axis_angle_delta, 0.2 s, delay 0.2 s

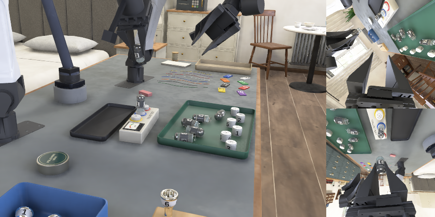R 291 -79 199, -2 54 -84, -96 -26 -14, 21. L 380 107 194, -5 -89 -46, 69 30 -66, 38. Camera 695 -771 344, -40 85 -34, 90 44 4

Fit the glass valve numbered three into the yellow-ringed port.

right position: 0.8 -1.9 -7.0; rotation: -0.72 0.23 -0.66 19.9; gripper: 1.1
left position: 4.1 4.3 1.2; rotation: 0.06 0.50 0.86 19.1
